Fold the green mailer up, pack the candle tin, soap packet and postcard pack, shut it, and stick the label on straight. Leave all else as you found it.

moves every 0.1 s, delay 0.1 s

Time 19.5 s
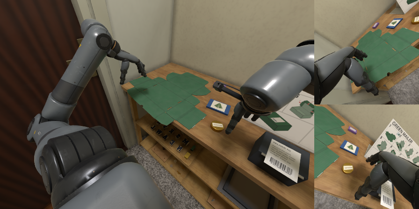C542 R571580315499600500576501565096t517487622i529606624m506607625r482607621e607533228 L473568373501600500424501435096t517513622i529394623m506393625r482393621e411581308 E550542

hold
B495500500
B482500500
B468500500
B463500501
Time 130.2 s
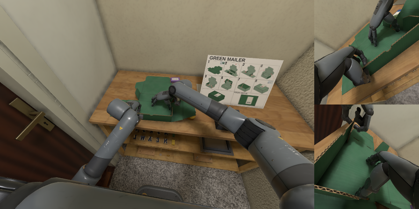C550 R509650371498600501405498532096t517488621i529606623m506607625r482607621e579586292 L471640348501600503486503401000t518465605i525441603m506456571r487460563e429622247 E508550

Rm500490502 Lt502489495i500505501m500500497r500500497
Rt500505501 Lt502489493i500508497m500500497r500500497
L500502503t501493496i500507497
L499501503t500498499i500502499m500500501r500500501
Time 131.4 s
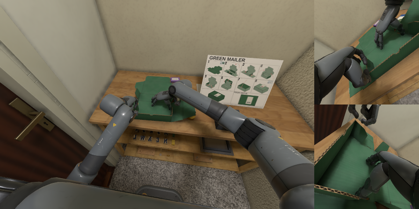C550 R509650370499600501405498532096t517488621i529606623m506607625r482607621e579586292 L466632351501600509482509402007t518468606i526434606m506456569r487460561e426621249 E508550

L480499515505519503500t500507501m500500504r500500504
L478502516504521504500t500510500i501491501m500500503r500500503
L478503518504522504500t500503500i500499501r500500502
L475507519505522504500t500507500i500495500
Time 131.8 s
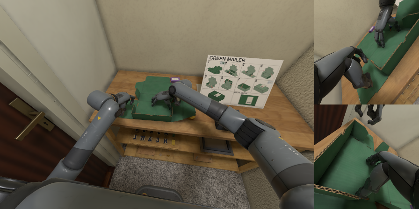C550 R509650370499600501405498532096t517488621i529606623m506607625r482607621e579586292 L457631357499599516455514412020t517478607i526427609m506456574r487460566e415616251 E508550

L472510520505520505500t500504500i500498500
L469515522506517505500t500505500i500496500
L466520524506515505500
L465524524506513505500
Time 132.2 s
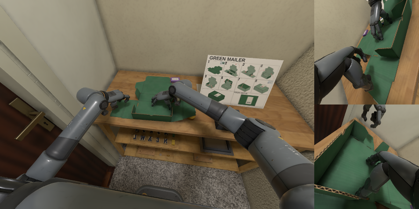C550 R509650370499600501405498532096t517488621i529606623m506607625r482607621e579586292 L444636366497597525431516430027t517483608i527424609m506456574r487460566e404609255 E508550

L467526523505511504500
L474527518504508503500
L481526513503505502500
L489522508
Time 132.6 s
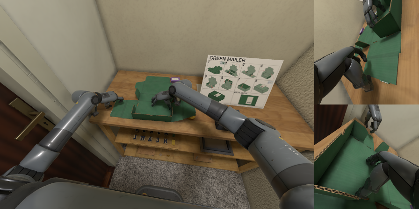C550 R509650370498600501405498532096t517488621i529606623m506607625r482607621e579586292 L432646374496595532420517442028t517484608i527423609m506456574r487460566e400604259 E508550

L495517504
L499512502
L501508502
hold
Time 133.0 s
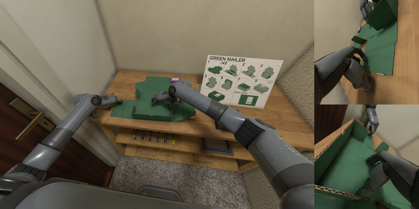C550 R509650371499600501405498532096t517488621i529606623m506607625r482607621e579586292 L429651376496594533420517443028t517484607i527423609m506456574r487460566e400604261 E508550

hold
R503512499
hold
L501506502t501501501
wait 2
Lt502501501
hold
Rm500489502
hold
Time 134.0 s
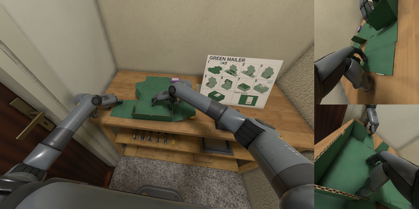C550 R509650371499600501405498532096t517488621i529606623m506607625r482607621e579586292 L429651376495594533420516443028t517485608i527423609m506456574r487460566e400604261 E508550

R502512499t501504501 L500506501
hold
Lt502500501
R503512499
hold
hold
hold
Lt501501501
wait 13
Rt501504501
hold
hold
Lt501502501
Le507506499
L501506502e518515498
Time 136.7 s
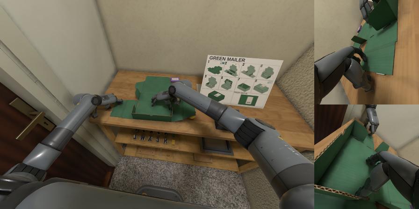C550 R509650371499600501405498532096t517488622i529606623m506607625r482607621e579586292 L429651376495594533420516443028t517484608i527423609m506456574r487460566e400604261 E508550

Lt501501501e526521498
Le530521499
Le532520500
Le533518502
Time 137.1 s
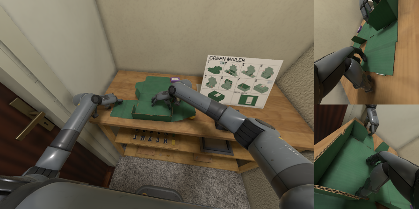C550 R509650371499600501405498532096t517488622i529606623m506607625r482607621e579586292 L429651376495594533420516443029t517485608i527423609m506456574r487460566e409611261 E508550

Le533515503
hold
Le510504501
Lt501500501
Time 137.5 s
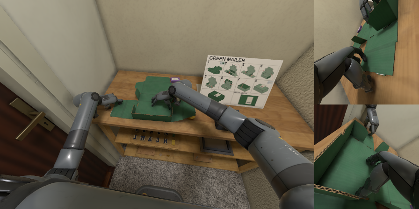C550 R509650371499600501405498532096t517488622i529606623m506607625r482607621e579586292 L429651376495594533420516443029t517485608i527423609m506456574r487460566e421617262 E508550

hold
Rm500489501
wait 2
Rm500489502
L503505502t500500501
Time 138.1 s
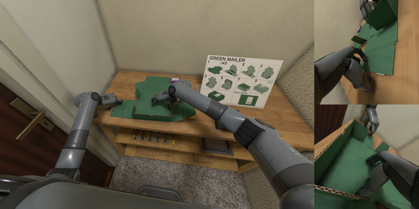C550 R509650371499600501405499532096t517488622i529606623m506607624r482607621e579586292 L429651376495594533420516443028t517484608i527423609m506456574r487460566e422617262 E508550

L507504502
L511503503
L512502502
L509502501t502500501
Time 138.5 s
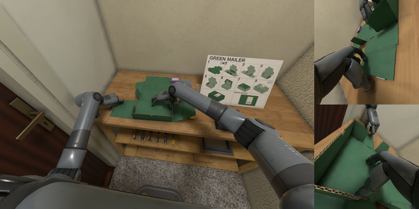C550 R509650370499600501405499532096t517488622i529606623m506607624r482607621e579586292 L432651376495594533420516443028t516485608i527423609m506456574r487460566e423617262 E508550

R503512499t501504500 L505502501t502500500
L504499501
Rt501504501m500490503 L503493501
L501489501t503498499
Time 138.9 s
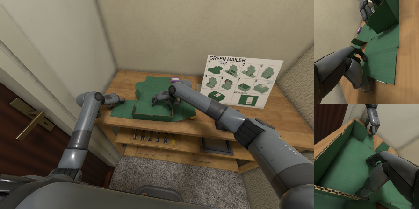C550 R509650370499600501405499532096t517488621i529606623m506606624r482607621e579586292 L433650376496594533420516443030t516486609i527423609m506456574r487460566e423618262 E508550

Rt501504501 L495492502
L492501502t503498498
L494512502t501499499
Rm500491502 L499516501t499500500
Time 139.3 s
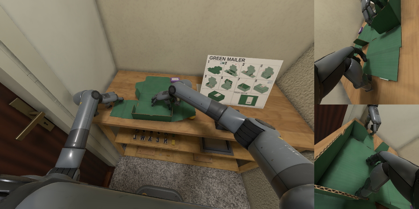C550 R509650371498600501405498532096t517489621i529606623m506606625r482607621e579586292 L431649376496594533420517443028t519484608i527423609m506456574r487460566e422617262 E508550

L504510501
L506503501
Rm500492502 L508503501
L507502502t500501500
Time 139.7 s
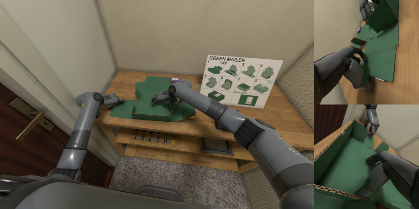C550 R509650371498600501405498532096t517489621i529606623m506606625r482607621e579586292 L432651376496594533420516442028t517484608i527423609m506456574r487460566e422617262 E508550

L505502502
Rm500492501 L503499502
L502493502
L502485502500500499500t503498499
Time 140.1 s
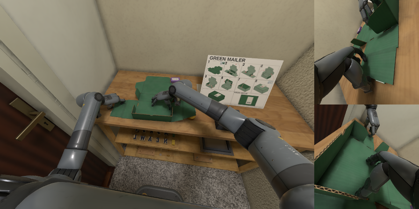C550 R509650370498600501405498532096t517488621i529606623m506606625r482607621e579586292 L433651376496594533420516443030t515486608i527423609m506456574r487460566e423618262 E508550

L504478502501500498500
Rm500493502 L507474501502500497500t503498499e502501501
Rt500504501 L511470501502500496500t503498499e504501501
L515468501501500496500e503500503
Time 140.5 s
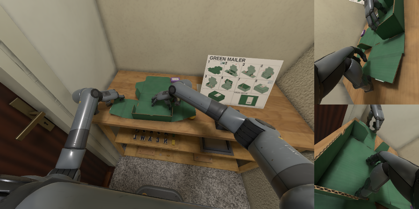C550 R509650371499600501405498532096t517488621i529606623m506606624r482607621e579586292 L435641375499594535420520443028t517485608i527423609m506456574r487460566e423617262 E508550

L519467501500500495500e503499506
L522469500498501495500e504499509
L526471500496502494500
Rm500494502 L529473500495502493500
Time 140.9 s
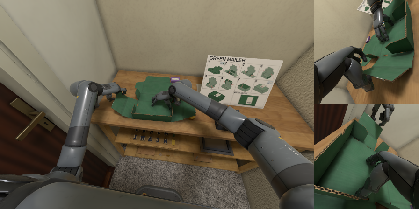C550 R509650371499600501405498532096t517488621i529606623m506606624r482607621e579586292 L443627375505594534421525444027t518484607i527423609m506456574r487460566e424617264 E508550

L531477500495502493500
L532481500496502494500t501500500
L533484500496501494500
L533489500496501494500t500501500
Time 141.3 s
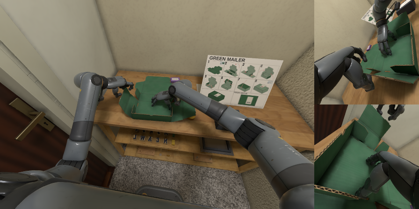C550 R509650370499600501405498532096t517489622i529606623m506607625r482607621e579586292 L456617374515595528422529444027t519484607i527423609m506456574r487460566e426616270 E508550

L532495500496502495500
L530501500495502496500t499501500
L525505500496502497500
L521506501497501497500e512502502
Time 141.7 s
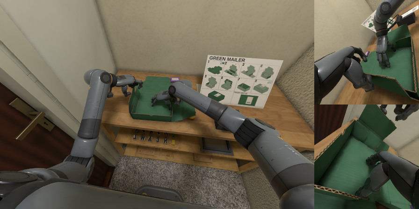C550 R509650370499600501405498532096t517489622i529606623m506607625r482607621e579586292 L470615372522595521423531445028t518484608i527423609m506456574r487460566e431616273 E508550

L517506501497501498500e511502501
L513504502497501499500
L507498504497502501500
Rm500494502 L501492508498504504500t500499500i500501500
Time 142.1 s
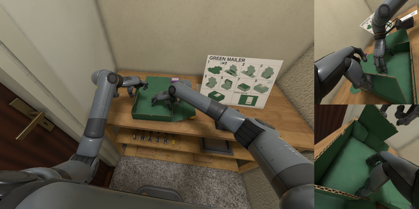C550 R509650371499600501405498532096t517489622i529606623m506607625r482607621e579586292 L476616372525595517422530445028t517485608i527423609m506456574r487460566e435617274 E508550

L497490515498506507500
L495493522498508509500
L492501529499509510500t500495500i499505499m500500499r500500499
R502510499 L489509533501510510500t500494499i499506498m500500497r500500497
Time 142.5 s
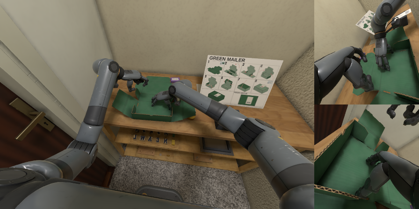C550 R509650371499600501405498532096t517489622i529606623m506607625r482607621e579586292 L475612378516598512414520452027t517484608i527424609m506456574r487460566e433611284 E508550

R502505499498501498500m500494501 L487515537502511510500t500497500i500503500m500500501r500500501
R498499498498503498500 L487519537503511510500t500497500i500503500m500500501r500500501
R490493496498507499500m500494501 L488522535503511509500t500502500i500500501m500500502r500500502
R483491493499511499500t500498500 L489524529503510508500t500498500i500503500
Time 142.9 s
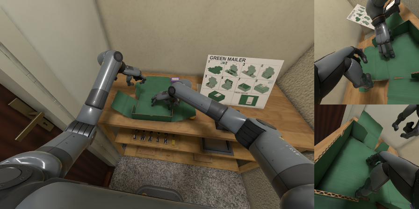C550 R508650369500600500406500535096t517492622i529606623m506603625r482607621e580586290 L469619393503599513406507468019t517478608i526430608m506456574r487460566e432600296 E508550

R476494492500514499500t500496500m500503499 L490525520503507506500t500497500
R475500492500515500500m500505499 L491525512503504504500i500503500
R479506493500512501500t500498500 L494522506t500499500
R487510496500507501500 L497515502t500495498i499506498m500500498r500500498
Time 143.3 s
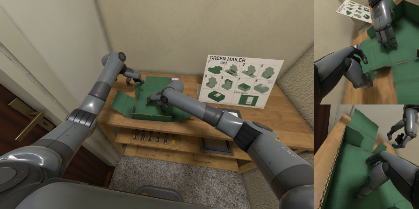C550 R499648366500600499415501553096t517488622i529606623m506605625r482607621e579589290 L464629401497599516403501477015t517476608i526432609m506456575r487460567e434592304 E508550

R495512498m500501500 L499507500t500498500i500500501m500500501r500499500
R499511499m500501500 Lt500497499i500503499m500500499r500500499
R501513499499500499500m500502500 Lt500501501i500497501m500500501r500500501
R501513499m500502500 L500502501
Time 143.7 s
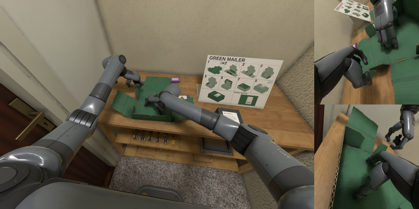C550 R496651366499600501418498557096t517487622i529606623m506606624r482607621e576591289 L464632402497598517403501477010t517473607i526435608m506456574r487460566e433592304 E508550

R501513499
Rm500503501
Rm500504501
hold
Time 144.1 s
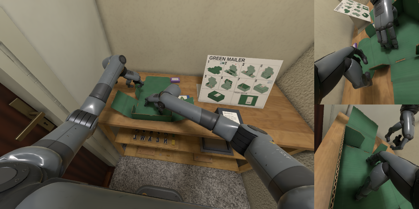C550 R496651367499600502418498557096t517486621i529606623m506605624r482607621e576592289 L464632401497598517403501476013t517474607i526433609m506456575r487460567e434593304 E508550

Rt501502501
Rm500505501
L498502502
Rm500506500
Rm500506500
Rm500506500 L499503503
Rt501502501
